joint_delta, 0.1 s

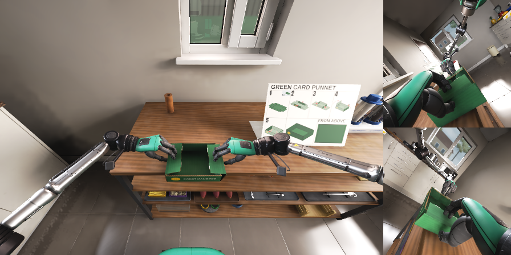R joints 64 65 -83 99 -28 43 83, 444 -123 55, 7 51 -86, 11 85 52, 40, tips 15 19 124, 24 74 125, 6 73 125, -10 41 66, -22 39 60. L joints 31 43 -34 91 122 -66 -84, 450 94 63, 1 -62 -78, 0 78 -62, 30, tips 15 -24 124, 24 -68 125, 6 -69 125, -10 -40 66, -22 -39 60. Torso joints 249. Base. Head 0 35. Camera 138 1 509, 75 0 -67, 0 -100 0

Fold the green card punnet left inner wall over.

R502493492491490497507497t500500500i500499500m500495500r500500499l500500499 L546516454528421513579482t500492499i499503500m500504499r500500497l501500497 B500500500
